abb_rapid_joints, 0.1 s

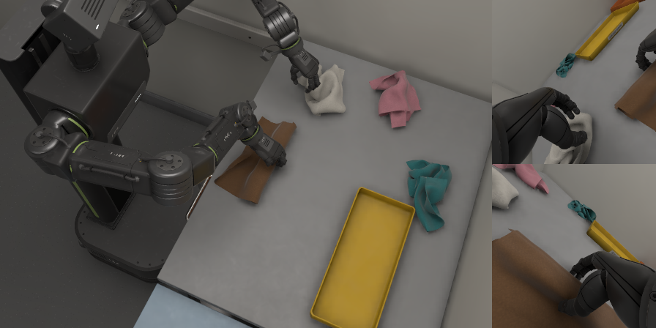R joints 100 -1 -114 94 59 -70 108, 503 107 874, 0 4 -100, 100 -2 0, 40, tips 12 10 105, 20 63 106, 5 63 106, -8 35 47, -18 35 42. L joints 119 76 -119 116 75 -55 37, 507 315 967, 0 -1 -100, -99 16 0, 29, tips 12 -19 104, 20 -60 105, 5 -60 105, -9 -34 55, -18 -33 50. Torso joints 664. Base. Camera 739 -562 2172, -20 42 -88, 91 41 -1
T_ROB_R: MoveAbsJ [100.0,-0.7,-113.7,93.6,59.2,-70.2,107.6], vmax, fine, tool0;
T_ROB_R: g_MoveTo 40.0;
T_ROB_R: Set_thumb [11.9,10.2,104.7];
T_ROB_R: Set_index [20.1,63.0,105.7];
T_ROB_R: Set_middle [4.9,62.6,105.8];
T_ROB_R: Set_ring [-8.4,35.3,47.0];
T_ROB_R: Set_little [-18.3,35.0,42.5];
T_ROB_L: MoveAbsJ [119.2,75.7,-119.0,116.2,75.0,-54.8,36.7], vmax, fine, tool0;
T_ROB_L: g_MoveTo 28.7;
T_ROB_L: Set_thumb [12.4,-18.7,104.5];
T_ROB_L: Set_index [19.8,-60.0,105.5];
T_ROB_L: Set_middle [5.1,-60.0,105.0];
T_ROB_L: Set_ring [-8.6,-33.6,55.2];
T_ROB_L: Set_little [-18.1,-32.9,50.0];
Set_torso [664.1];
Set_base [0.0,0.0,0.0];

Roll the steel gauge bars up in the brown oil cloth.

T_ROB_R: MoveAbsJ [101.4,-0.1,-112.4,94.7,60.6,-71.1,106.9], vmax, fine, tool0;
T_ROB_R: g_MoveTo 25.0;
T_ROB_R: Set_thumb [15.8,45.3,94.6];
T_ROB_R: Set_index [18.2,44.9,101.4];
T_ROB_R: Set_middle [4.4,44.3,98.8];
T_ROB_R: Set_ring [-8.5,35.4,46.8];
T_ROB_R: Set_little [-17.8,34.4,43.0];
T_ROB_L: MoveAbsJ [119.1,75.7,-119.0,116.3,74.9,-54.8,36.8], vmax, fine, tool0;
T_ROB_L: g_MoveTo 29.1;
T_ROB_L: Set_thumb [12.6,-18.1,104.5];
T_ROB_L: Set_index [19.5,-60.4,105.4];
T_ROB_L: Set_middle [5.1,-59.9,105.0];
T_ROB_L: Set_ring [-8.7,-34.3,55.2];
T_ROB_L: Set_little [-17.4,-32.8,49.7];
Set_base [-0.1,0.0,0.0];
